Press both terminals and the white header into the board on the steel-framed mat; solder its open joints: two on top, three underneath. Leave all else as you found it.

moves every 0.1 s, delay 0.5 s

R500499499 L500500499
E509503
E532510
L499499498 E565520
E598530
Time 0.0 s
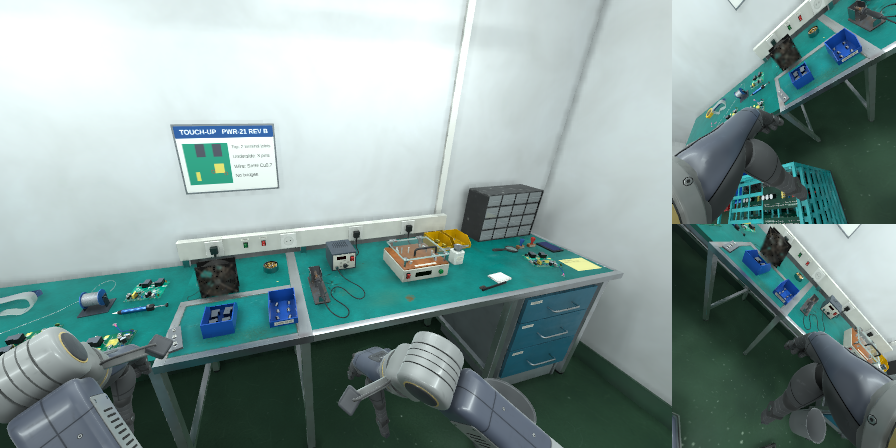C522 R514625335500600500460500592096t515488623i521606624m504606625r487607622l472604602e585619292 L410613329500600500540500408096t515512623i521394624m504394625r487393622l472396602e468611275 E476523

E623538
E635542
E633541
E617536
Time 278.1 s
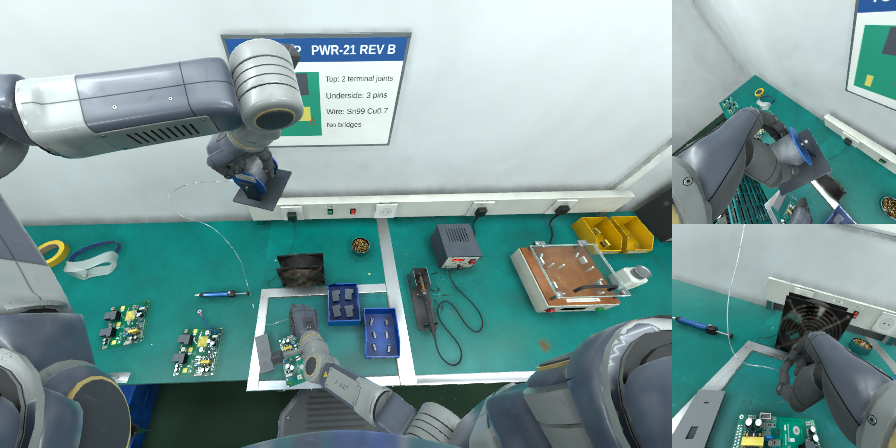C554 R462713312455586525500472596000t517541608i519551609m507544565r490541558l479541553e537630239 L459586347511597523595497469041t514483624i523426626m506426625r490457556l478458551e406533304 E498554

R503497496 L487508507e496502497
R503498496499499500500 L487508507500497500500e494504497
R503499497498499500500 L486508506500497500500e495505498
R502498497498500500500 L487508506500497500500e495506498
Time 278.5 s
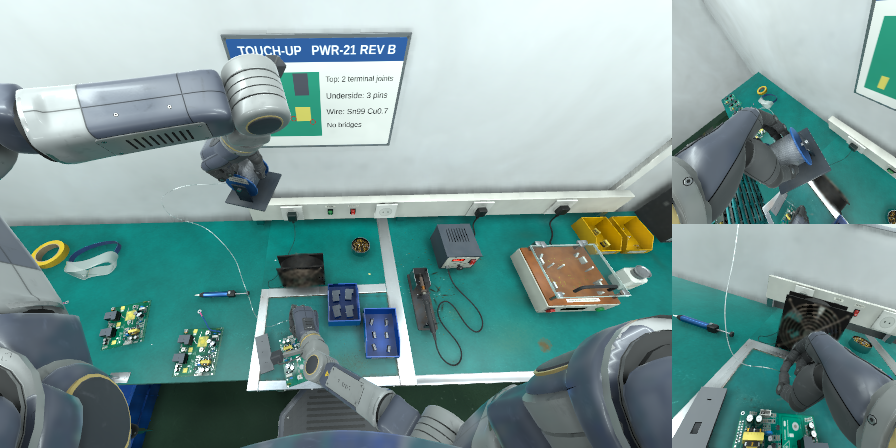C554 R463713311455586523500474597000t517541608i519551609m507545564r490542558l478541552e539631238 L452591351510597523596497473041t514483624i523426626m506426625r490457556l478458551e403535302 E498554

R502497496 L487509506500497500500e495506498
R503498496499500499500 L487510506500497500500e495506498
R503498497498500499500 L487509506500498500500e497506499
R503498497 L487510505500498500500e495507498
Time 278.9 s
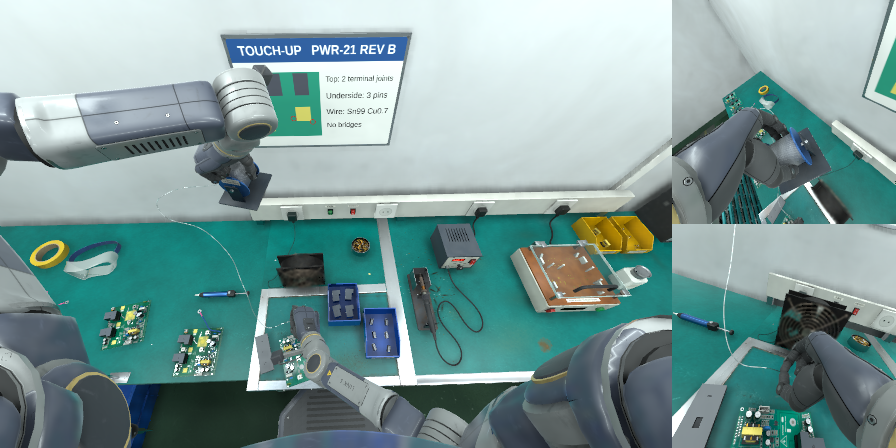C554 R464712310455587520499477597000t517541608i519551609m507545564r490542558l478541552e541631237 L445596355508597524597497477041t514483624i523426626m506426625r490457556l478458551e400537301 E498554

R502497496499500500500 L488511504500498500500e495507498
R503498496498500500500 L487511504499498500500e497506499
R503498497 L488511503499498499500e496506498
R503498497499500500500 L488511502499498499500
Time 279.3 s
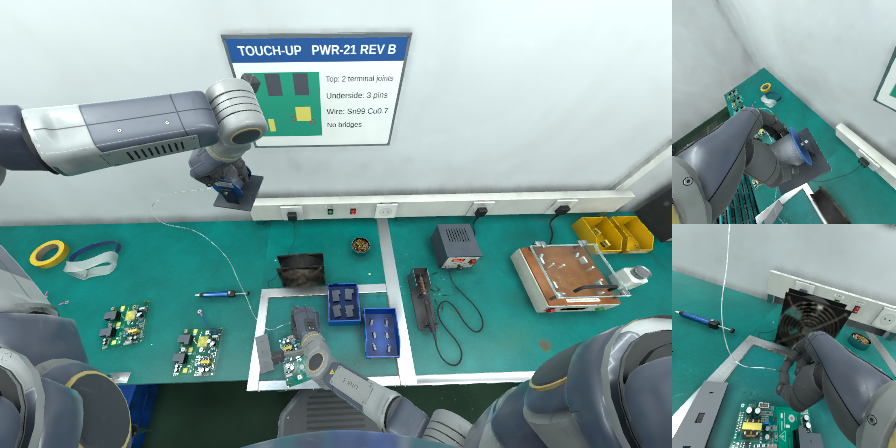C554 R464711309456588518499479598000t517541608i519551608m507545564r490542558l478541552e542631237 L439602359507597524598497481041t514483624i523426626m506426625r490457556l478458551e398540300 E498554

R503498496498500499500 L488511503
R503498496 L488512503499499500500
R502498496499499500500 L488512503499498500500e496515499
R503498497498499500500 L488511503499498500500e497514499
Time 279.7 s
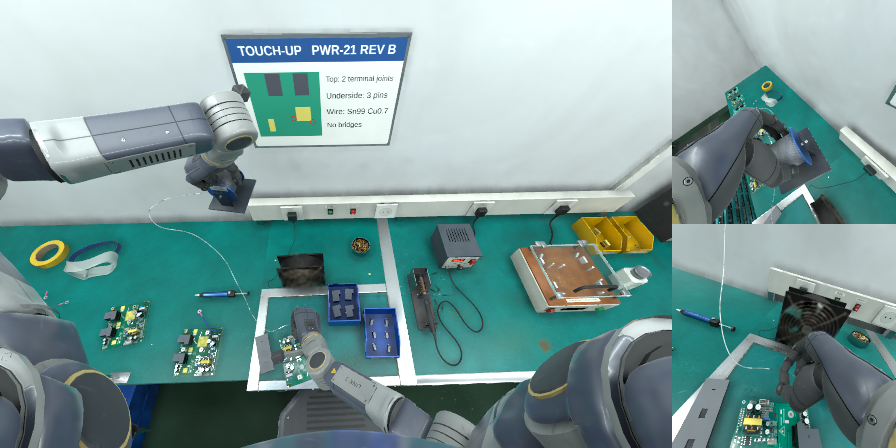C554 R465711308456589516499482598000t517541608i519551608m507545564r490542558l478541552e544631236 L434608361507597523599497484041t514483624i523426626m506426625r490457556l478458551e397542299 E498554

R503498497 L488511503499498499500e497509498
L488512502e498508499
L488511502499498500500e498508499
L488512502e499509500
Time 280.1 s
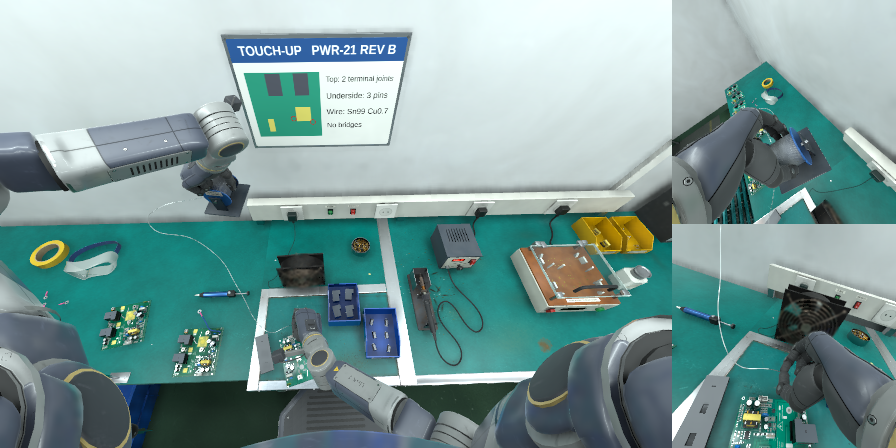C554 R466711307457589514498484599000t517541608i519551608m507545564r490542558l478541552e546631237 L427616364507597521599495487041t514483624i523426626m506426625r490457556l478458551e394548298 E498554

L488512503499498500500e499509500
L488512503499498499500e500508500
L489510503e500506500
L490508502499499500500e500506500
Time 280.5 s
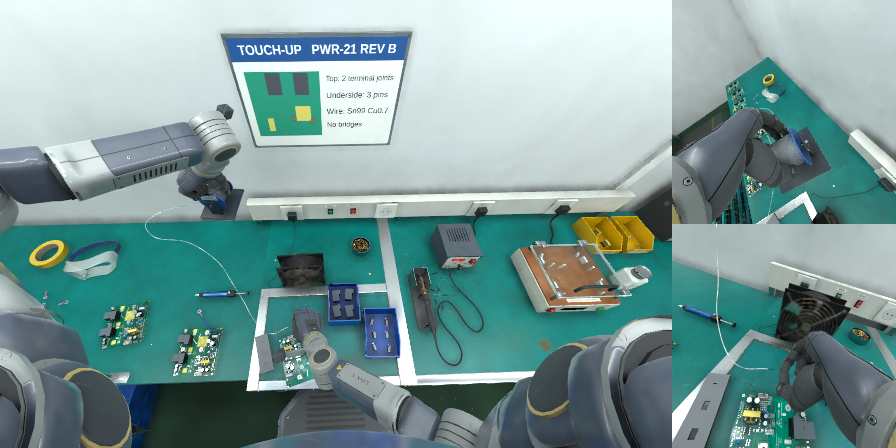C554 R466710306457590512498486599000t517541608i519551608m507545564r490542558l478541552e547631237 L421622366508598520599494489041t514483624i523426626m506426625r490457556l478458551e393552297 E498554

L494504501e501504501
Le501501501
L501496498
hold
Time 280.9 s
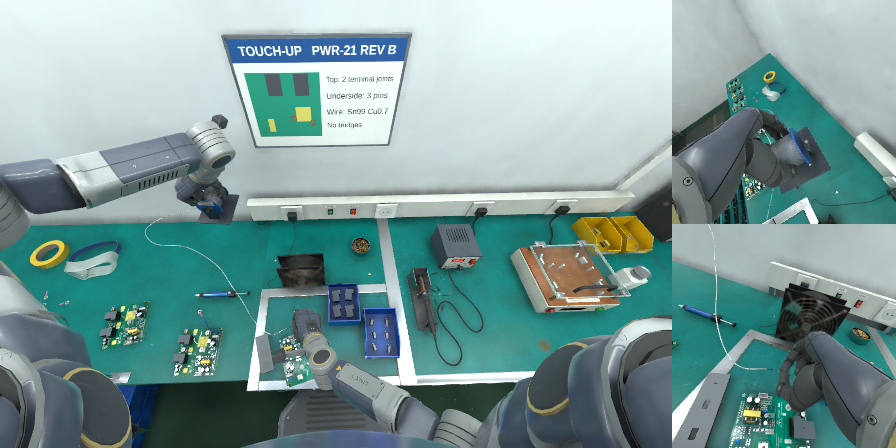C554 R466710306457590512497486599000t517541608i519551608m507545564r490542558l478541552e547631237 L415630368508598518599493492041t514483624i523426626m506426625r490457556l478458551e392556297 E498554

hold
L502496498
hold
R502499498 L503496498
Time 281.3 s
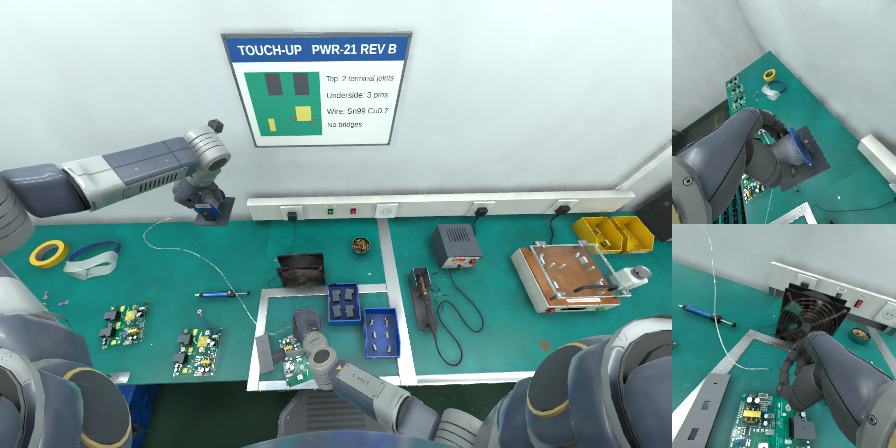C554 R466710306457590512498486599000t517541608i519551608m507545564r490542558l478541552e548631237 L413632369508598518599493493041t514483624i523426626m506426625r490457556l478458551e392557297 E498554

hold
hold
hold
hold
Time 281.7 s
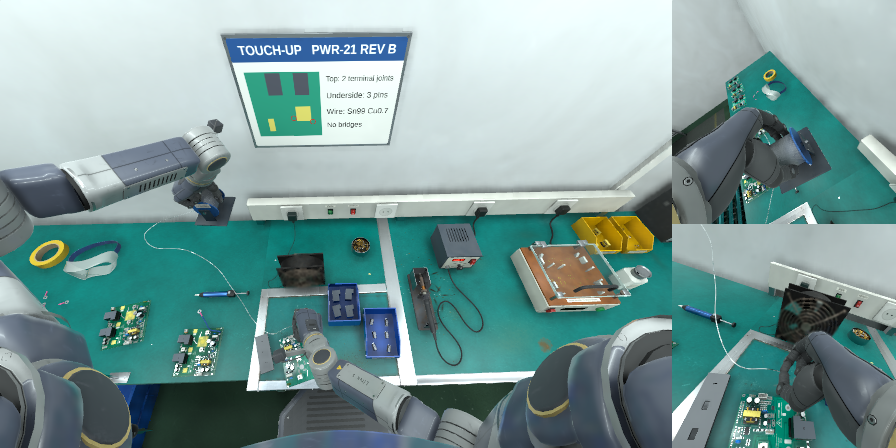C554 R466710306457590512497486599000t517541608i519551608m507545564r490542558l478541552e548631237 L413632369508598518600493493041t514483624i523426626m506426625r490457556l478458551e392557297 E498554

R502499498
L501498498
Re503504502 L501500498e500503500
Re507508505 L501503498e500505500
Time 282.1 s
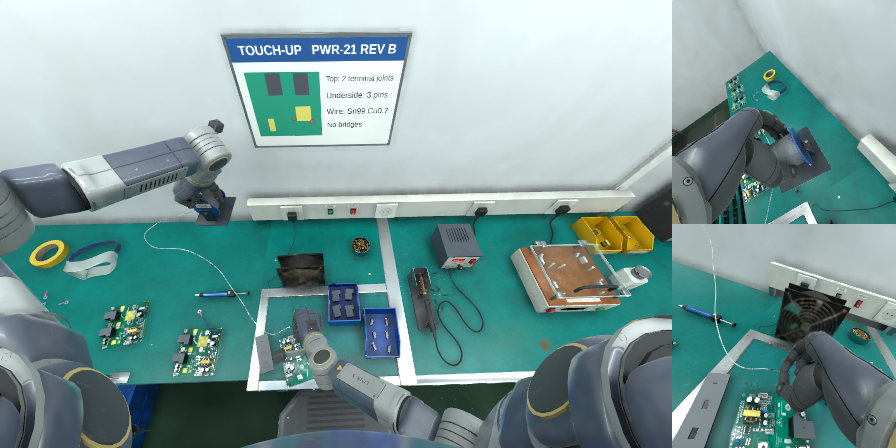C554 R466710306457590512497486599000t517541608i519551608m507545564r490542558l478541552e548631237 L413632369508598518600493493041t514483624i523426626m506426625r490457556l478458551e392557297 E498554

Re510510509 L502503498e500506500
Re510508510 L502502498
Re507505509 L502500498
L501498498
hold
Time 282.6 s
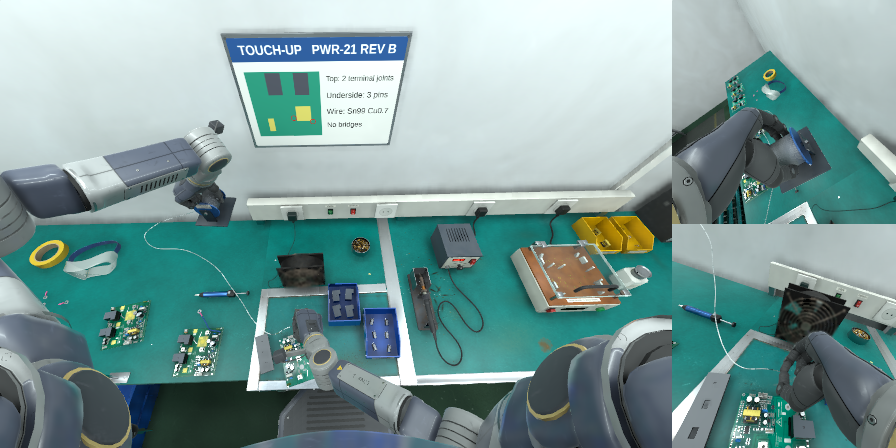C554 R466709306457590512498486599000t517541608i519551608m507545564r490542558l478541552e550632239 L413633369508598518599493493041t514483624i523426626m506426625r490457556l478458551e392558297 E498554

hold
hold
Re491499486
Re482497472
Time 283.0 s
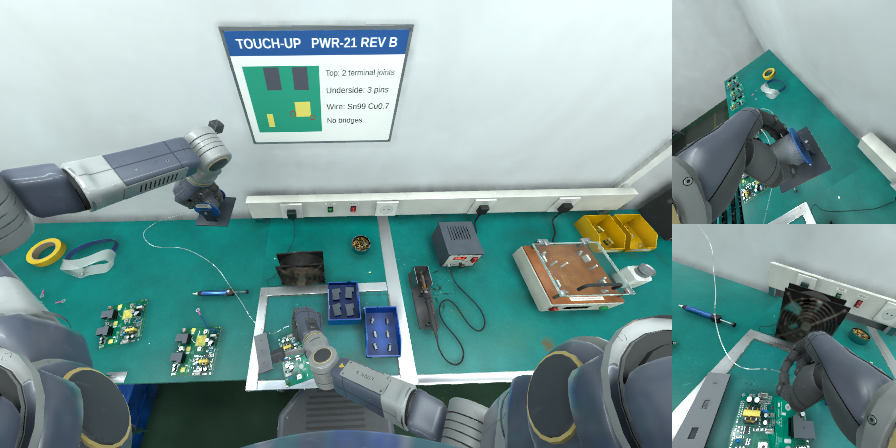C554 R466706306457590512497486599000t517541608i519551608m507545564r490542558l478541552e553632242 L413632369508598518600493493041t514483624i523426626m506426625r490457556l478458551e392557297 E498554

Re477495469
Re474494472
Re472492475
Re471490478
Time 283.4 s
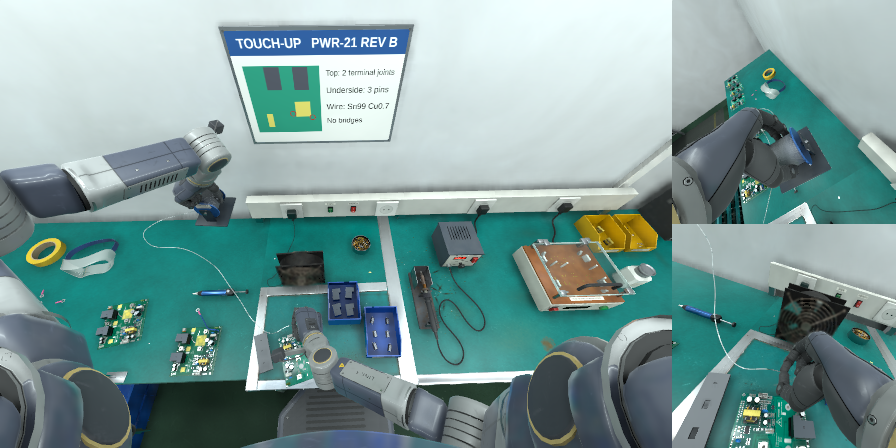C554 R466706306457590512497486599000t517541608i519551608m507545564r490542558l478541552e553632242 L413633369508598518600493493041t514483624i523426626m506426625r490457556l478458551e392557297 E498554

Re471489482
Re478492489
hold
hold
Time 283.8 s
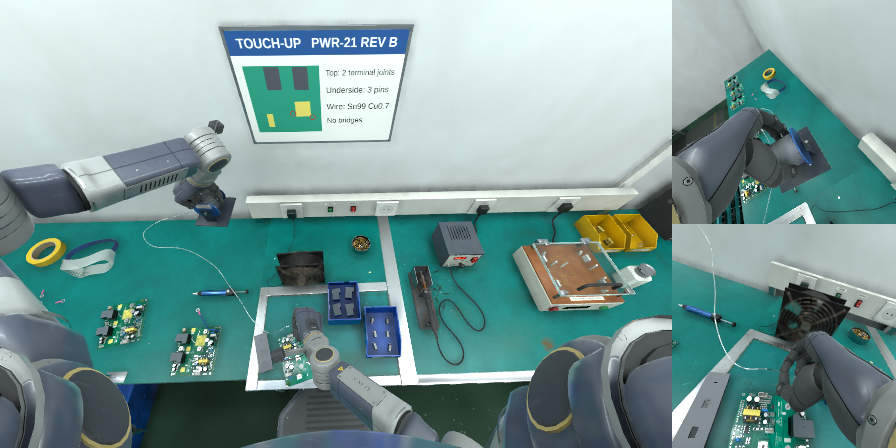C554 R466706306457590511497486599000t517541608i519551608m507545564r490542558l478541552e541629227 L413633369508598518600493493041t514483624i523426626m506426625r490457556l478458551e392557297 E498554

hold
L502505498500500499500
L502515497
L501523497
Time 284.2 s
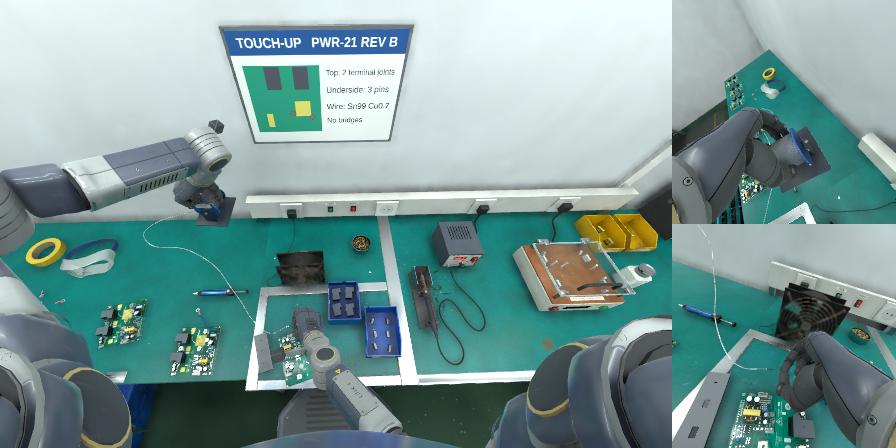C554 R466706306457590512497486599000t517541608i519551608m507545564r490542558l478541552e532625222 L413632369508598518600493493041t514483624i523426626m506426625r490457556l478458551e393557297 E498554

L501525498499500500500e506513505
L503526497e507514505
L503526496e505516502
L502526496500500499500e506518503
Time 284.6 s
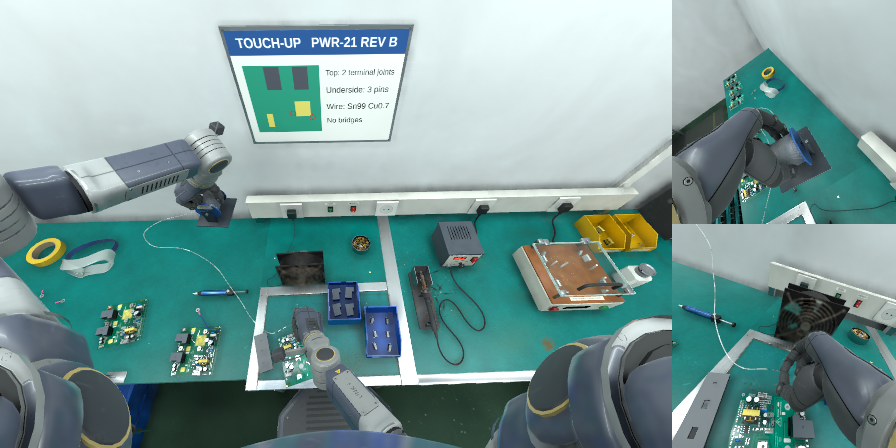C554 R466706306457590512497486599000t517541608i519550608m507545564r490542558l478541552e532625222 L413635369509598517599492493041t514483624i523426626m506426625r490457556l478458551e392558297 E498554

L502526497499501499500e506516502
L502525497e508516504
L502525497499500500500e509515504
L502526497e509518502
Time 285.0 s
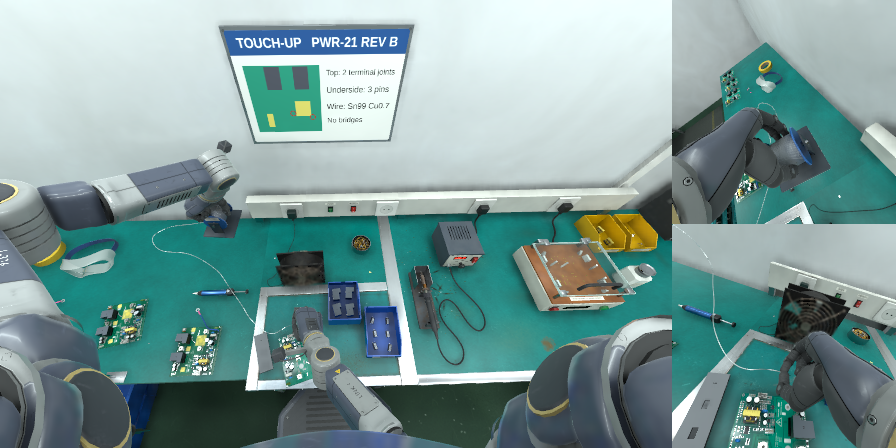C554 R466706306457590512497486599000t517541608i519550608m507545564r490542558l478541552e533625222 L414650368509598516599492493041t514483624i523426626m506426625r490457556l478458551e395567299 E498554

L502526497500500499500e509517502
L502525496e509516502
L502523496499501500500e510516502
L502521496e510515502
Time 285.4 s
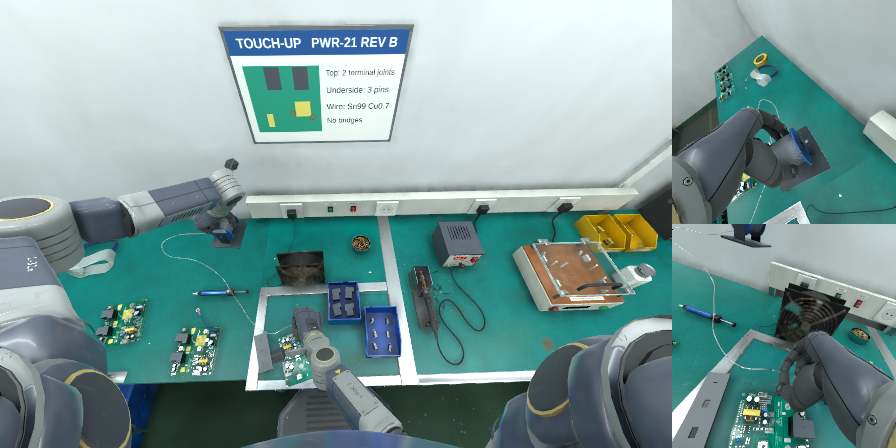C554 R466706306457590512497486599000t517541608i519550608m507545564r490542558l478541552e533625222 L414661367511598515599491492041t514483624i523426626m506426625r490457556l478458551e397572299 E498554

L502519496e510513502
L502517497e509512501
L503517497e510512501
L502517496e510512501
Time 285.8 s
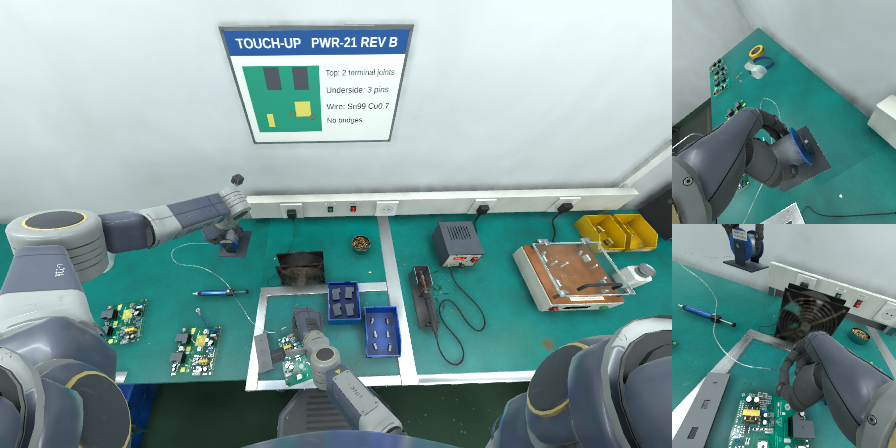C554 R466706306457590512497486599000t517541608i519550608m507545564r490542558l478541552e533625222 L414676367511598513599490492041t514483624i523426626m506426625r490457556l478458551e402582300 E498554

L502517496e511512501
L501517496500501500500e510512501
L502517496e511513500
L502517496e513513501
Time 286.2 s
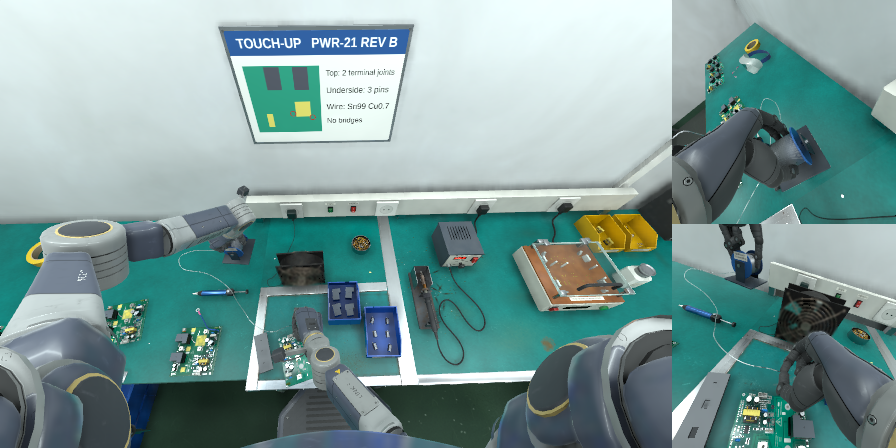C554 R466706306457590512498486599000t517541608i519550608m507545564r490542558l478541552e533625222 L415686366511598513599490492041t514483624i523426626m506426625r490457556l478458551e406588300 E498554

L502517497e515512501
L502515497e514512501
L502513497e513512500
L501509497e511509501
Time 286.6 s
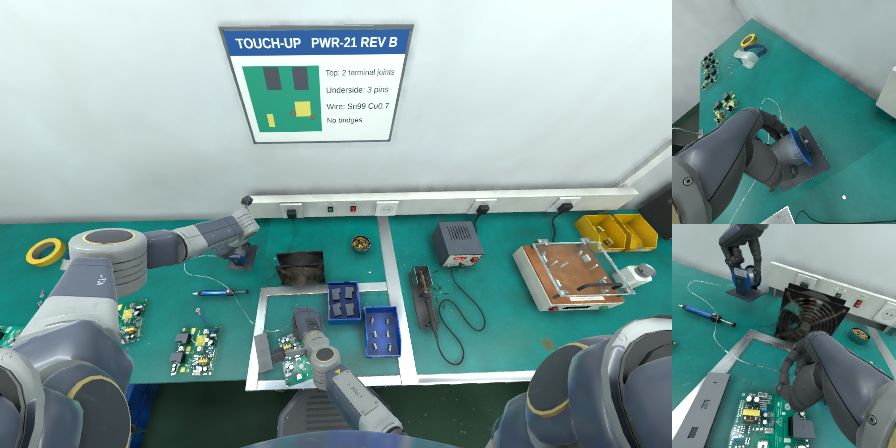C554 R466706306457590512498486599000t517541608i519550608m507545564r490542558l478541552e532625222 L415695365512599513599490491041t514483624i523426626m506426625r490457556l478458551e411593300 E498554

L501506498e510506501
L501505499e510506501
L501504499e509506501
L501504498e510506501
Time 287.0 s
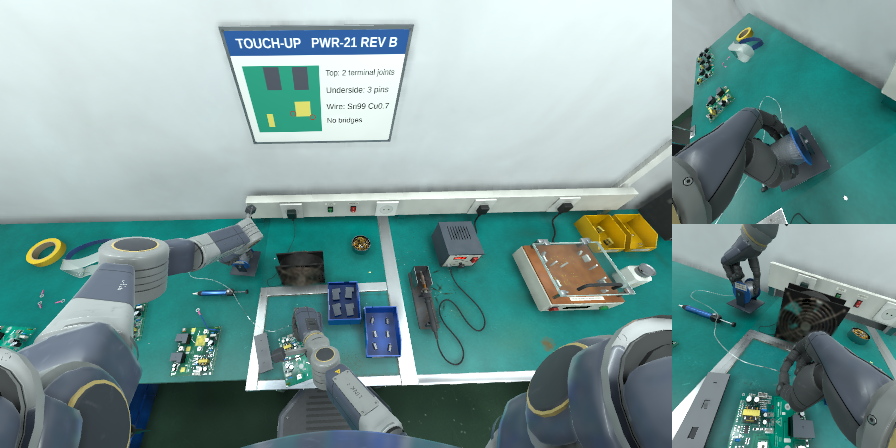C554 R466706306457590512497486599000t517541608i519550608m507545564r490542558l478541552e532625222 L416704364512598513599489491041t514483624i523426626m506426625r490457556l478458551e417599299 E498554

Re497500500 L501504499e511506500
Le506504501
hold
L500496498
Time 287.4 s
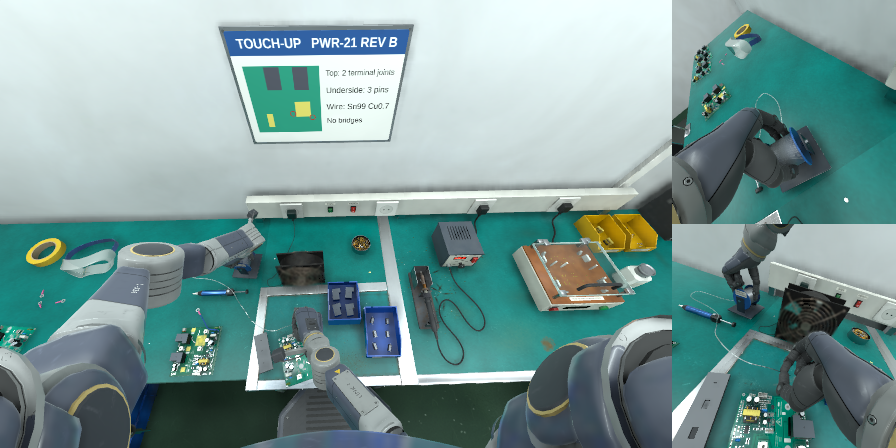C554 R466706306457590512497486599000t517541608i519550608m507545564r490542558l478541552e533625222 L416708364512598513599489491041t514483624i523426626m506426625r490457556l478458551e421602299 E498554

hold
hold
hold
hold
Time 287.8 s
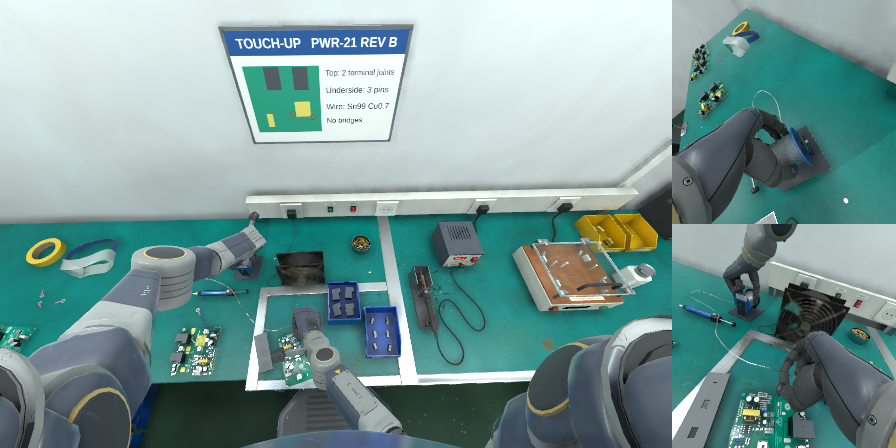C554 R466706306457590512497486599000t517541608i519550608m507545564r490542558l478541552e532625222 L416711364512598513599489491041t515483624i523426626m506426625r490457556l478458551e424604299 E498554

L501496499
L500496499
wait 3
L501499499t501477495i498512498m500511497
Lt499500500i500501500m500501500
Lt500501500i500498500m500499500
Lt500502500i500497500m500497500
Lt501503500i500497500m500496500
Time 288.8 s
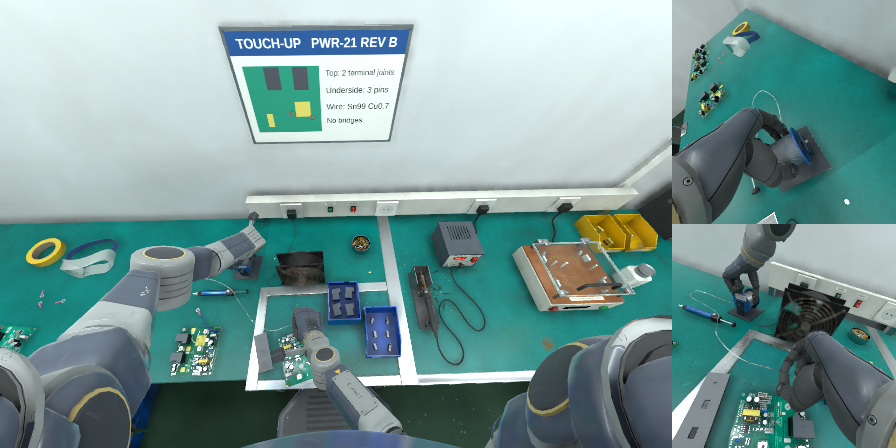C554 R466706306457590512497486599000t517541608i519550608m507545564r490542558l478541552e532625222 L416711364512598513599489491041t515483624i523426626m506426625r490457556l478458551e424604299 E498554

Lt501507500i500493500m500493500r500501502l500501501
Lt501511499i501487499m500487499r500500504l500501504
L501498499t500508499i501491499m500491499r500501504l500501503
Lt500504500r501503504l501501505
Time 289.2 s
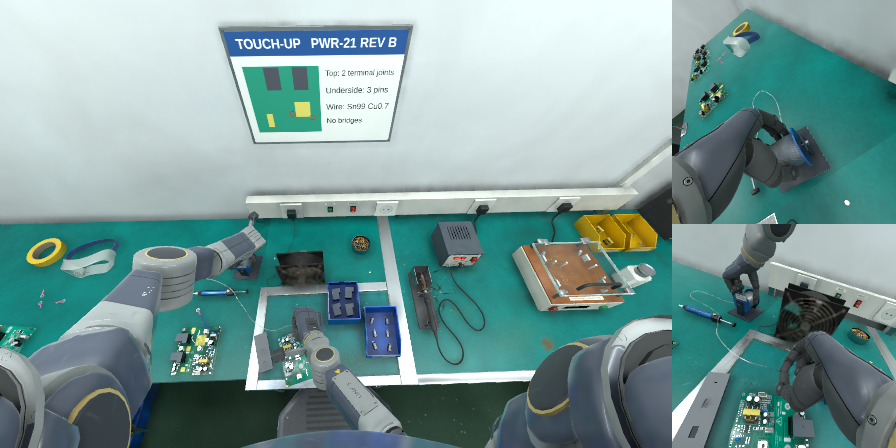C554 R466706306457590512497486599000t517541608i519550608m507545564r490542558l478541552e532625222 L415711364512598513599490491046t514486625i523424626m506424626r490457556l478458551e425604299 E498554

Li500499500m500499500r500502504
Lt500499500r500501505l501501504
Lt500499500
hold
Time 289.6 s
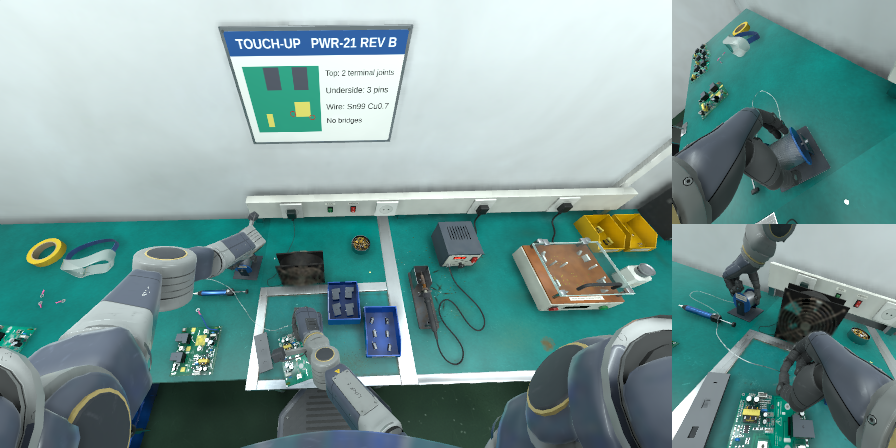C554 R466706306457590512497486599000t517541608i519550608m507545564r490542558l478541552e532625222 L415711364512598513599490491067t515495624i524412625m506412625r490458560l478460554e424604299 E498554

hold
hold
hold
hold
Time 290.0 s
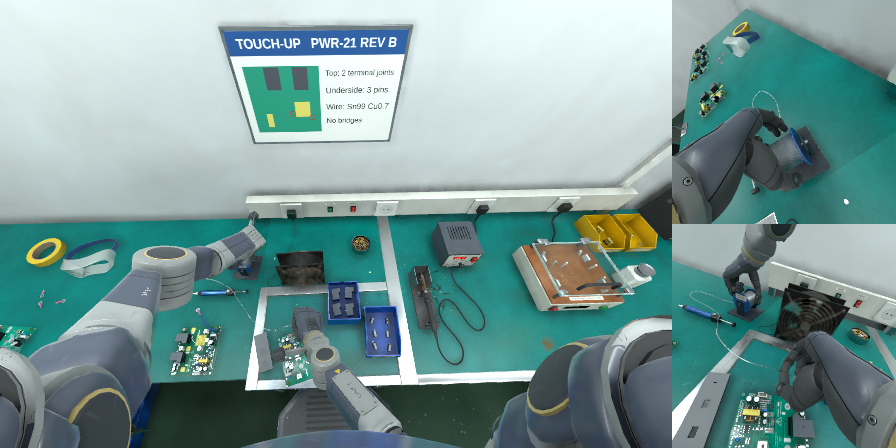C554 R466706306457590512497486599000t517541608i519550608m507545564r490542558l478541552e532625222 L415710364512598513599490491068t515495624i524411625m506411625r490460565l479461559e424604299 E498554

hold
L501494499
L501485499
L500477499
L500472498e474479503
L500470497500501500500
L501470495500502500500
L502471491500504500500
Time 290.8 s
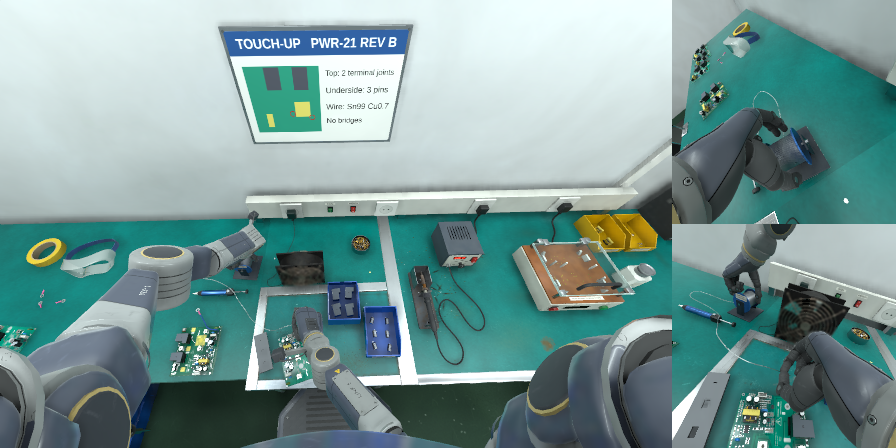C554 R466706306457590512497486599000t517541608i519550608m507545564r490542558l478541552e532625222 L415708364512598513599490491068t515495624i524411625m506411625r490460566l479461559e421602299 E498554

L501474486500508500500
L501479483500509500500
L501485485500507500500e482486493
L502491490500504500500e491490497
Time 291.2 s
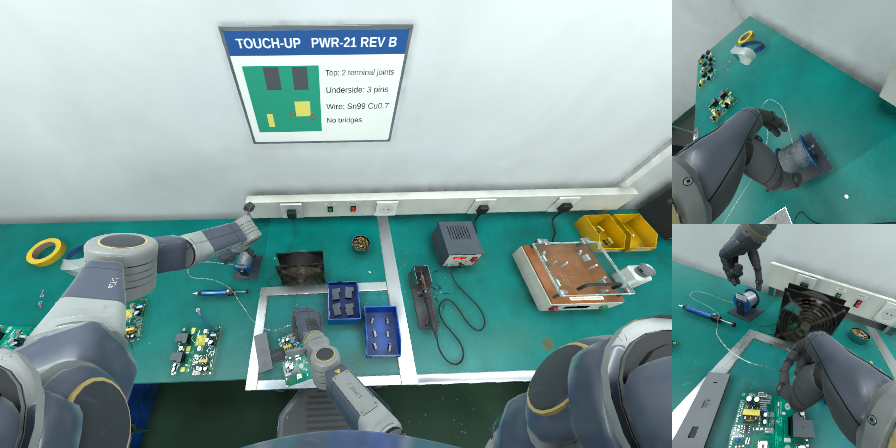C554 R466706306457590512497486599000t517541608i519550608m507545564r490542558l478541552e532625222 L416695363512598513599490489068t515495624i524411625m506411625r490460566l479461559e409593300 E498554

L502496496
hold
hold
hold
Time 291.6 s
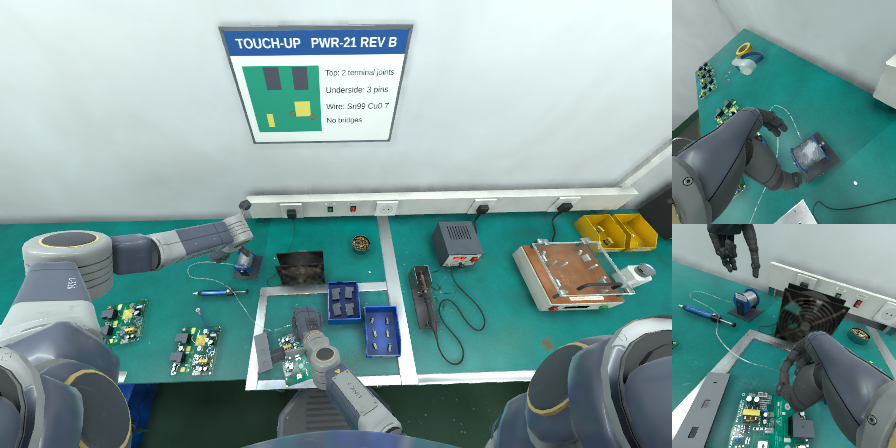C554 R466706306457590512497486599000t517541608i519550608m507545564r490542558l478541552e532625222 L416686358513598512597490478068t515495624i524411625m506411625r490460566l479461559e399586296 E498554

Lm500501500
Lt500504501i498495501m499512498
Lt500510500i495489500m499534481
L501499499500501500500t500514499i493486499m499540463
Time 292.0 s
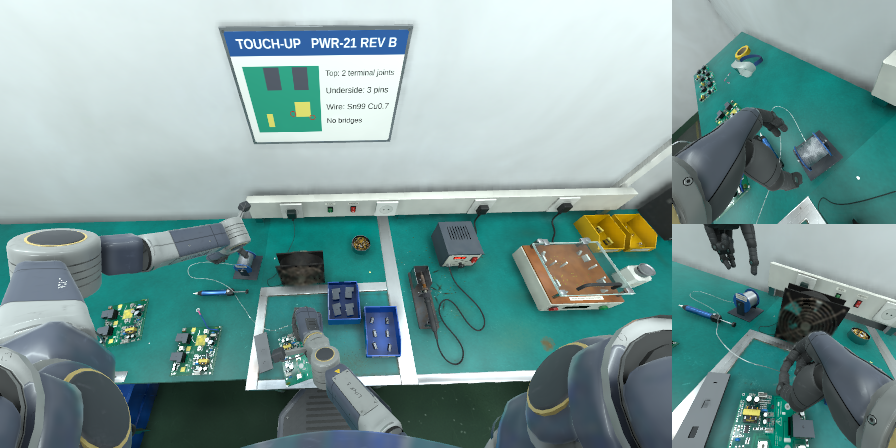C554 R466706306457590512497486599000t517541608i519550608m507545564r490542558l478541552e532625222 L416686357513598512597490477068t515495624i524411625m506411625r490460566l479461559e398585295 E498554

Lt500513498i494489498m500527458
L501499499500500500500i498494499m500510472
Li498499499m501503486
Li499500500m501502494
hold
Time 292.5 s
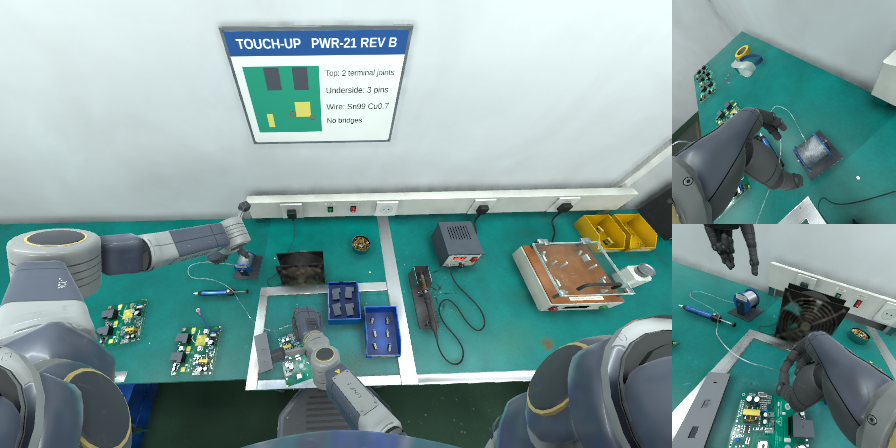C554 R466706306457590512497486599000t517541608i519550608m507545564r490542558l478541552e532625222 L416686357513598512597490477067t515502625i520403626m505437614r490460566l479461559e398585295 E498554

hold
Le499506496
Le497516488
L501499499e497523482
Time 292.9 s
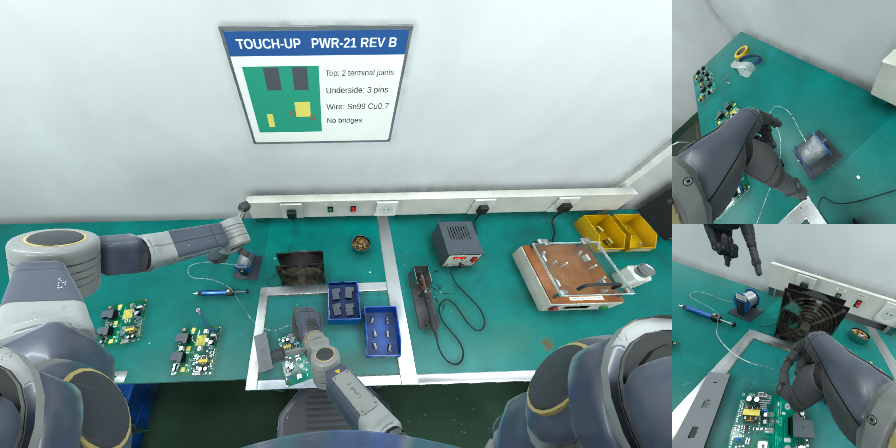C554 R466706306457590512497486599000t517541608i519550608m507545564r490542558l478541552e532625222 L416686357513598511597490477071t515513623i516397625m506456577r490460566l479461559e398585295 E498554

Le500526480
Le502526480
Le505526481
Le507525482
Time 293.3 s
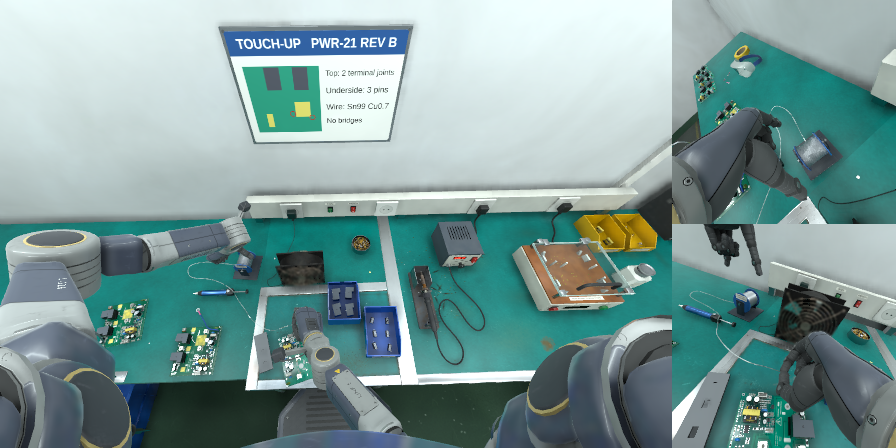C554 R466706306457590512497486599000t517541608i519550608m507545564r490542558l478541552e532625222 L416685357513598511597490477072t515513623i515395624m506457575r490460566l479461559e397586295 E498554

Le509524482
Le512524483
L501499499e514523484
Le516522485
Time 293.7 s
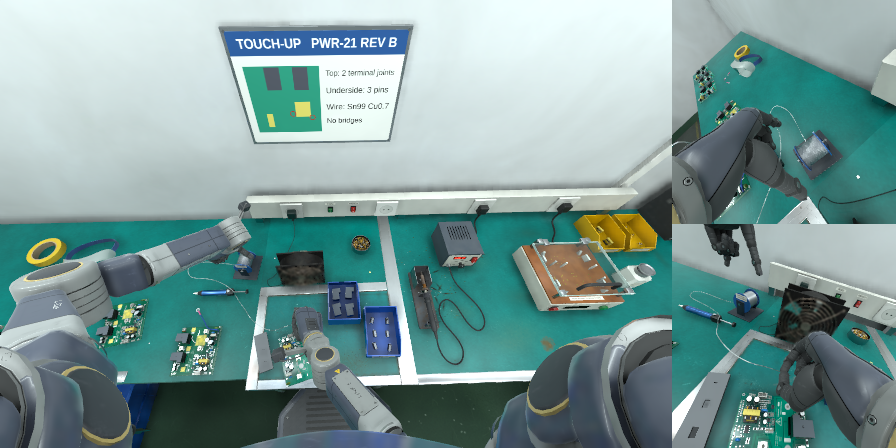C554 R466706306457590512497486599000t517541608i519550608m507545564r490542558l478541552e532625222 L416685357514598511597489477072t515513623i515395624m506457575r490460566l479461559e397596286 E498554

Le517521487
Le519519488
L502499500e520517489
Le520516490
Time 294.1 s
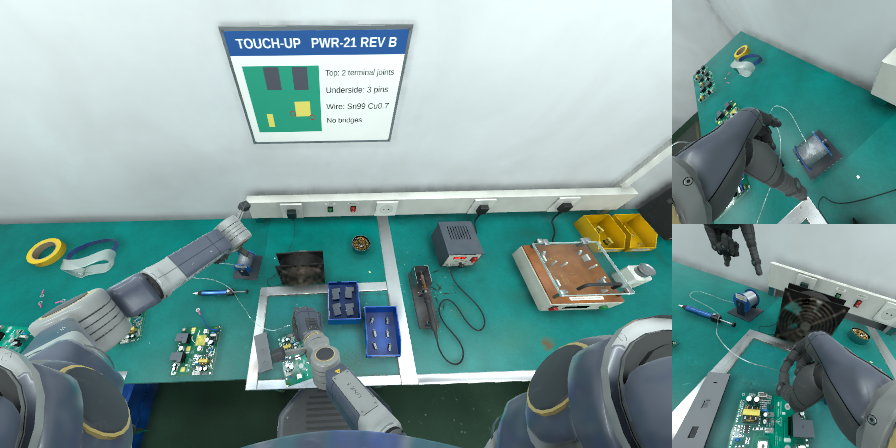C554 R466706306457590512497486599000t517541608i519550608m507545564r490542558l478541552e532625222 L416685357514598511597489477072t515513623i515395624m506457575r490460566l479461559e402609277 E498554

Le520514491
Le521512492
Le521511494
Le520510495
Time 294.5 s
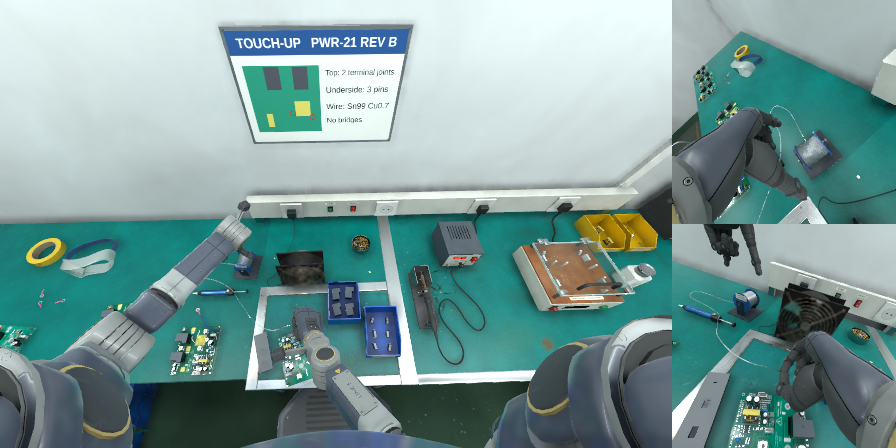C554 R466706307457590512498486599000t517541608i519550608m507545564r490542558l478541552e532625222 L416685357514598511597489477072t515513623i515395624m506457575r490460566l479461559e410618271 E498554

Le520508496
Le519507497
L502499496501501500500t500494502i499505502e517507494
L506497489501504501500t500488502i499511502e514508483
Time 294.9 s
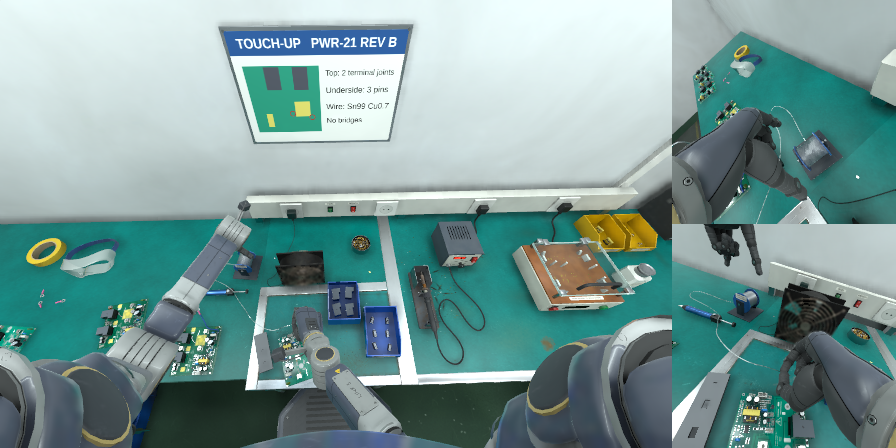C554 R466706307457590512497486599000t517541608i519550608m507545564r490542558l478541552e532625222 L416685357514598511597489477072t515513623i515395624m506457575r490460566l479461559e417622268 E498554

L511495481502507502500t500489501i500511501
L514493475503509502500t500489499i500512496
L516492472503511501500t500491495i500510492
L516492472503512502500t500490489i501513482
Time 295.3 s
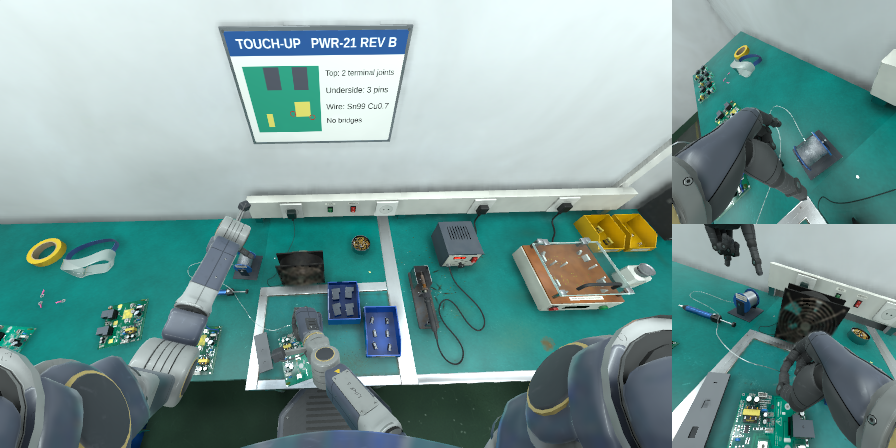C554 R466706306457590512497486599000t517541608i519550608m507545564r490542558l478541552e532625222 L416685357514598511597489476071t515512623i515395624m506457575r490460566l479461559e427627265 E498554

L516493473503511502500t500489484i501511486
L516494473503511502500t501490486i502510491
L516494472503512501500t501488492i501510498
L515495471503512501500t501490497i501512500
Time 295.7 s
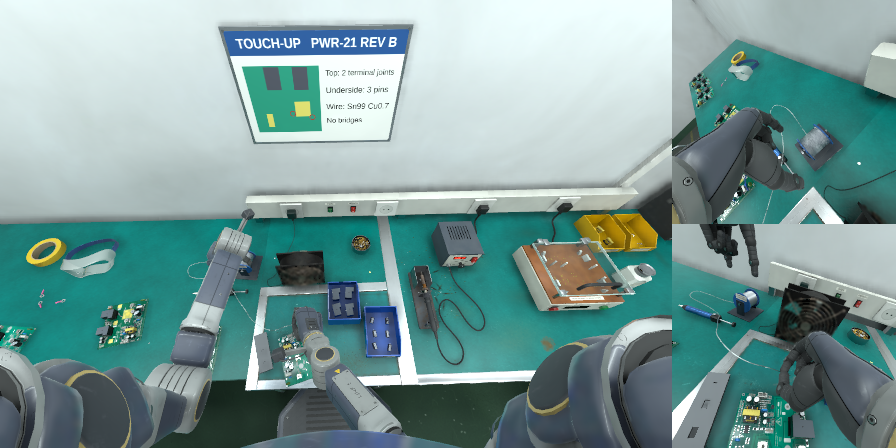C554 R466706306457590512497486599000t517541608i519550608m507545564r490542558l478541552e532625222 L420683348513598513593492465048t515498624i515411623m506457575r490460566l479461559e435631250 E498554

L515496472503512500500t501489499i501510500
L514498473502512500500t501492500i501505500
L513500474502512499500i501503500
L513502475503513498500i500501500
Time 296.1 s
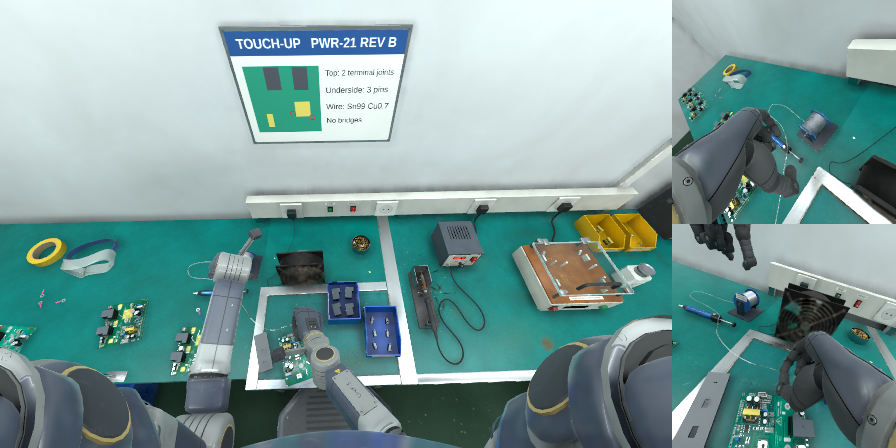C554 R466706307457590512497486599000t517541608i519550608m507545564r490542558l478541552e531625223 L427680337513598515586496449027t516484608i517426608m506457575r490460566l479461559e451631234 E498554

L513503475503513498500t499504499i500504499m500500499r500500499l500500499
L512503475502513498500t500499500i499500500m500499500r500500501l500500501
L512504476502513497500t500500499i500501500r500500501l501500500
L511504477502513497500t500501500i500499500m500500501l500500501
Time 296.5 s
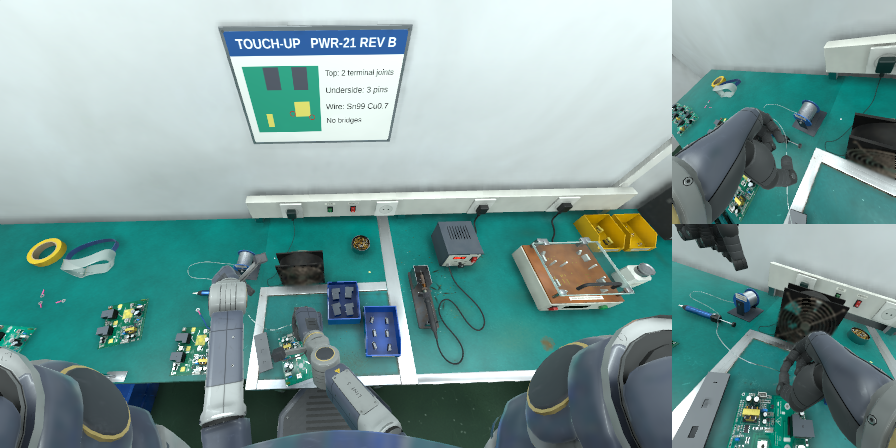C554 R466706307457590512497486599000t517541608i519550608m507545564r490542558l478541552e531625223 L432679326515598516577499436010t517472606i518437608m506457574r490460566l479461559e462627224 E498554

L511505477502513497500t500501500i500501500
L512504477502513497500t500497500i500503499m500500498r500500498l500500499
L511504479502511498500t501496499m500500497r500500497l501500497
L508503484501509498500t500499500i500499500m500500499r500500499l501500500
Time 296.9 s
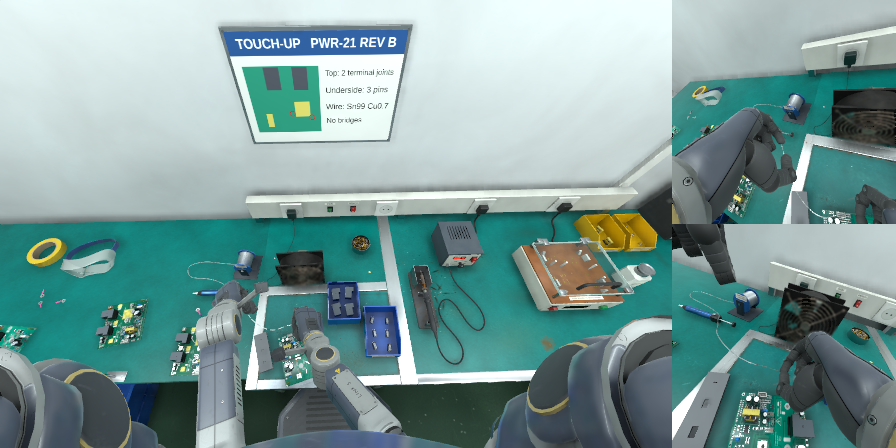C554 R466706307457590512497486599000t517541608i519550608m507545564r490542558l478541552e531625223 L438680314522596516561499421008t517471606i518439608m506456574r490460566l478461559e466620210 E498554

L505502490501506499500t500499501m500500502r500500502
L503500495r500500502
hold
hold
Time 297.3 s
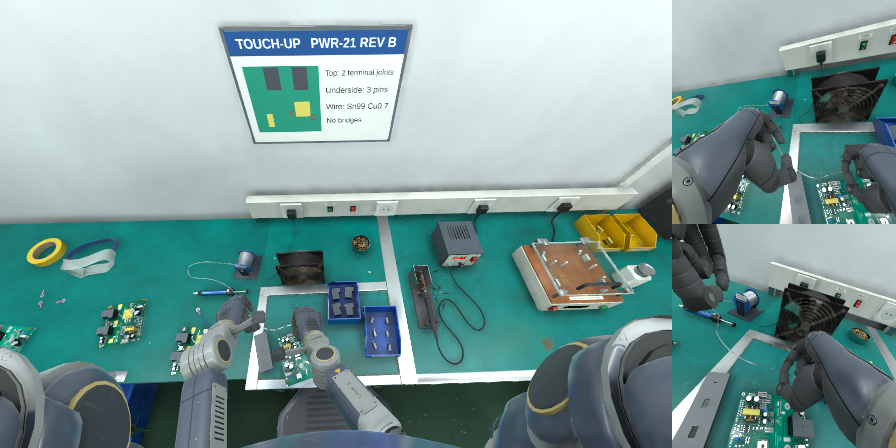C554 R466706307457590512497486599000t517541608i519550608m507545564r490542558l478541552e531625223 L443682304529595514544500410007t517470606i518440607m506456573r490460565l478461559e458615199 E498554

L501500500
hold
hold
hold
